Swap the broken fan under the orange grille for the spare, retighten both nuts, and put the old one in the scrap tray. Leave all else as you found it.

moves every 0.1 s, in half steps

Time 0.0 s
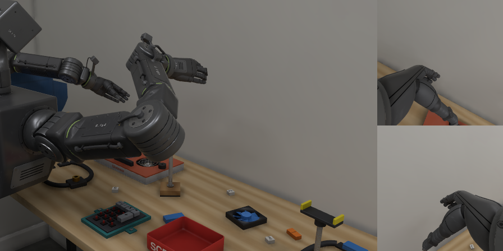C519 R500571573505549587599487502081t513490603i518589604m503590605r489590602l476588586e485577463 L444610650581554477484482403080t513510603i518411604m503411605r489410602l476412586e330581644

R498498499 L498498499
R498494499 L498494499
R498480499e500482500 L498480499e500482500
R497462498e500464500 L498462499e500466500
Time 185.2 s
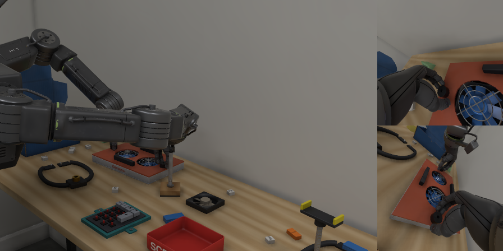C519 R484650597499600500447500585030t512518604i520561605m506561605r492534555l482533550e479591509 L437650635500600500520500402031t513482604i520440605m505438605r492466555l482468550e381565630

R496498499501502498500t500505500i500495500m500495500 Lt500495500i500505500m501504500
L500500500500502500500
R497498497499504497500t500505500i500495500m500494500 L500500500500504500500i500505500m500504500e507490494
R497498497498504499500t500499500i500495500m500494500 Lt500496500i499500500m500505500e510486491
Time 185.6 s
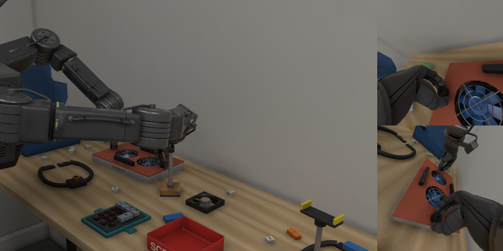C519 R483650597500600500449500586022t512521605i520556605m506555606r492534555l482533550e479590509 L437650635500600500519500402022t513478604i521444606m505442605r492466555l482468550e382564630

R496498499500506500500i500495500m500494500 L499498497500506500500t500496500m500499500
R499498497500508500500i499495500m500500499 L499498497500508500500t500501500i499502500m500500499
R499500497500520500500t501506499i499499499m500497498 L499498497500520500500t500495499i500505499m500503499r500500499
R499498497500538500500t501512497i499496498m499494497r500500498l500500499 L499498497500536500500t501490497i499508498m500507498r500500497l501499498
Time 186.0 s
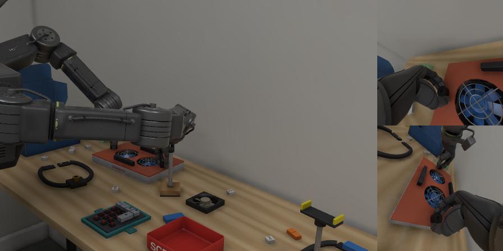C519 R483650598500600499455501589021t512520604i520553605m506554605r492534555l482533550e480590508 L437650635500600500512500401021t513477604i520444606m505443605r492466555l482468550e382562629

R499498497500560500500t502517496i499493498m499491497l501500498 L499498497500560500500i499506498
R499498497501582498500t502512498i499495499m499494498r500500497 L499498497498580499500i499507498e443498528
R499498497501594498500m500494498l501500498e507438492 L499498497498594499500r500500498l501500498e416522541
R497498497500602500500t501513497i499493498m500493498r500500498l500500498 L499498497498600499500i500506499r500500498e399550548
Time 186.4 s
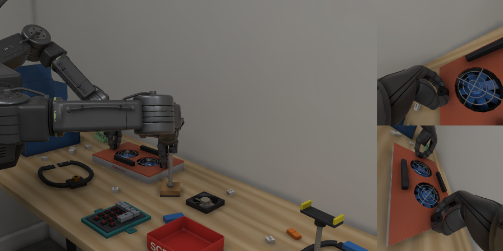C519 R483650597501600499493501600019t512522605i520553605m505554605r492534553l483533548e482582505 L438650635500600500473499404019t513476604i520445605m505443605r492466552l483467547e373562633

R497500497501604503500t501514496i499492497m500492497r500500498l500500498 L499498497500602500500t500489497r500500498l500500498e384564546
R496498499502610501500t502515495m500491496r500500498l500500498 L499498497501606498500t500488496i499507498m500507498r500500498l500500498e386568536
R498498499503620499500t503515496m500490496r500500498 L498498499501614498500t501486496i499507498r500500498
R498498499503622499500r500500498l500501498 L498498499501618498500t501485496i499508498r500500498l500500498e425528512
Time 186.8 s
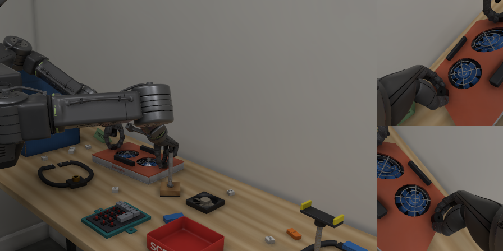C519 R483650597500600499553501585019t511522604i521552605m505554606r492534550l482533545e480577508 L438650635499600499422499438019t512476604i520446605m506444605r492466550l482467545e354572640

R498498499501618498500 L496498499501612498500i499507498r499499498
R498498499501608498500e465512570 L499498497499604497500m499507498l500499499
R496498499498600499500t504515496i498494498r500501499l500501499e457494580 L500498500499594497500e498492499
R497498497498592499500e450476584 L502498501501588498500e493530502
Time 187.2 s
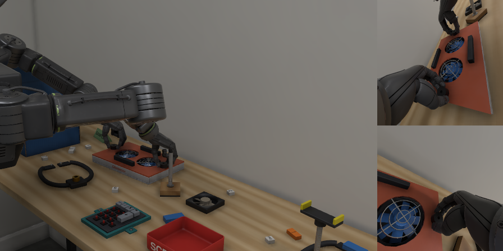C519 R484650597500600500594500535019t510522604i520552605m505554606r492534549l482534544e475579519 L437650635498600499400498496019t512476604i520446605m505444605r491465548l482466544e349570640

R494498498498586499500e443470583 L502496501501584496500e492572505
R494498498498564499500 L501496498499564497500m500506498r500499499l500499499
R496498499500538500500i499493498r499501499l500501499e471490538
hold
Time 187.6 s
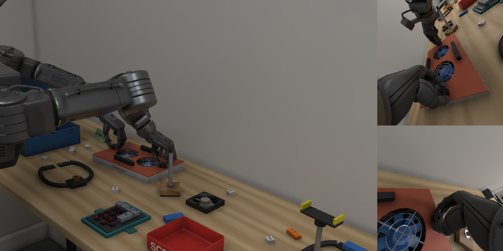C519 R483650598500600500600500495019t511522604i520553605m505554606r492535548l482535543e468575529 L437650635500600499406500535019t513477605i520446605m505445605r491464547l482465543e347580641

Lt500486495i499506498m500505498
Lt500485495
R496498499t503513496i499494498m500492496r500501499 L500498496t500486496
Rt501505499i499497500m500496499r500501500 Lt500494499i500502500m500502500
R496498499499496502500t500499500i500501500m500501500r500499500e496496505 L500498496502496501500t500500501i500499500m500499500
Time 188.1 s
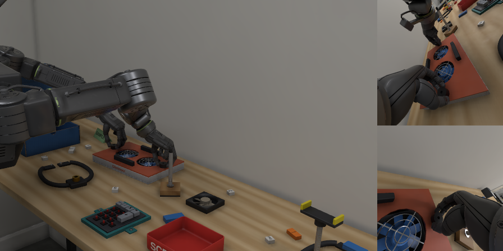C519 R483650598501600500600499494020t511522604i520553605m506555606r491536547l482536542e468574530 L437650635500600499406500535020t513478605i520446605m505445605r491464547l482465543e347580641

R497498497499476502500t500499500i500501500r500499500e505484491 L499498497502476501500t500501500i500499500
R497500497499450502500t500498500i500502500m500502500 L499500497502452501500t500501500i500498500m500498500e496478500
R497498497499426502500t500498500i500502500m500502500e535490451 L497500497500428500500t500502499i500497500m500497500e489488500
R497500497499410502500t500496500i500505500m500505500r500500501e546508434 L498498495500414500500t500504500i500496500m500496500e484516498
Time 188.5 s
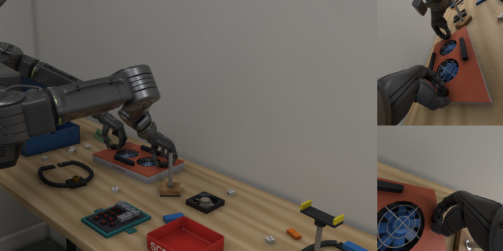C519 R483650598500600499597500524025t511520604i520556605m505558606r491535547l482536542e470571526 L437651635499600500400499507025t513480605i520443605m505442605r491464547l482465543e346577641

R499498497500400500500t501497500m500505499r500498502l500499503 L500498496500402500500
R500498496502388501500m500503499r500499505 L503496499501388498500
R500498496502380501500t501500500i500502500r500499504l501498505 L503496499503380497500
R500500496501380503500l500499502 L503496499503380497500e557518496
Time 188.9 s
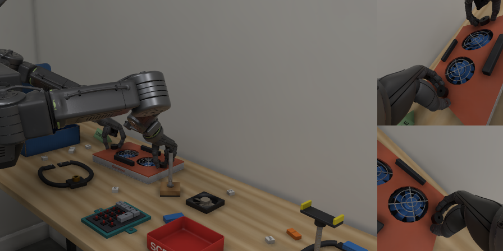C519 R483650597500600499569501572031t512517604i520560605m505561605r491533551l482534546e478572514 L437651635499600499411499454030t513483605i520441605m505439605r491464547l482465543e346582641

R500500496501386503500r500501503l501498503 L503496499503386499500i500499500r500500502l500501503
R501498498502394501500r500501503 L501498498503396499500r500501503e585492489
R502496501502402501500l501499502e513546471 L501500498502402501500r500502506l500502505e596470485
R503496503504406501500r500500502e512590473 L499500497499406502500t500499500e609436477
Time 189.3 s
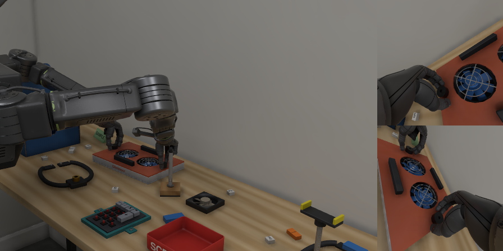C519 R483651597501600498512502599031t512518604i520561605m505561605r492534554l482532549e480573508 L438650635501600500456500410031t513483605i520440605m505439605r492465550l482466546e359582639

R503496499502398501500l500500501 L500500496499398502500r500500503l500500502e627404458
R502498494504388501500 L498496499501392503500m501500500r500500502l501500501e636398440
R498498495504410501500l500501501 L497494501503414503500r500500502l501500501e607420444
L497494503503450503500
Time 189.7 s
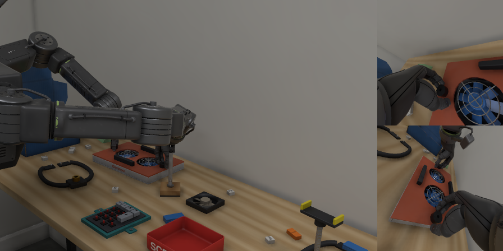C519 R484650597500600499455501589031t512518604i520561605m505561605r492534555l482532550e480588508 L438651635501600500512500401030t513482605i520439605m505439605r492466554l482467548e379567632

R494498500502482501500 L496494500502480501500l500500501
L496496500l500500501
hold
Rt501502500i500497500m500498500 Lt500497500i500502500m500502500
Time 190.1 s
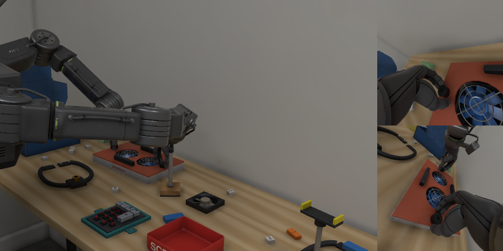C519 R483650597500600500448500585031t512518604i520561605m505561605r492534556l482533550e479590509 L437650635500600500520500402030t513482605i520439605m506439605r492466555l482467550e381565630

R501500498t501505500i500495500m500495500 L500500500499502502500t500494500i500505500m500505500
R501498498500502500500i500495500 L498500499499504502500t500494500e507490494
R499498497501504498500t500504500i500494500m500495500 Lt500494500i500505500m500505500e507484492
R499498497501506498500t500499500i500494500m500495500 L499498497500506500500t500495500i500500499m500499500
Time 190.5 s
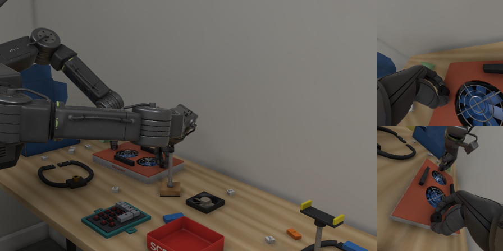C519 R483650597500600500449500586022t513521605i520555606m505556605r492534556l482533550e479590509 L437650635500600500519500402021t513477605i520443606m506443606r492466555l482467550e382564629

R499498497500508500500i500494500m500495500 L499498497500506500500t500495498i500503499m499503499
R499498497500510500500t500502500i499498500m500499500 L499498497500510500500t500490496i499506498m499506497r500500498l500500498e501494498
R499498497500526500500t501509498i499496498m500497498r500500499l500500499 L498498499500526500500t501485495i499510498m499510497l501500498e490490503
R499500497500544500500t501515496i498493497m500495497r500500497l500500498 L499498497500546500500i499509498m500508497r500500497
